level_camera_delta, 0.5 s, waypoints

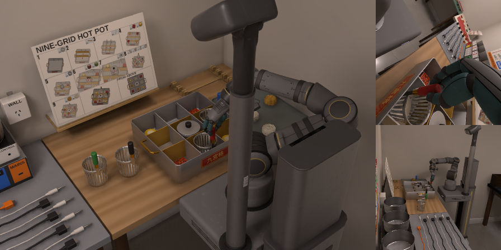R 47 956 1168, -17 97 18, -80 -3 -59, 10, tips 13 26 104, 20 51 105, 5 47 106. Base. Camera 1109, -2 62 78, 100 3 0

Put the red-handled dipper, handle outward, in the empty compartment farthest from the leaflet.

R500501500500500500515t500492500i500508500m500511500 B500500500
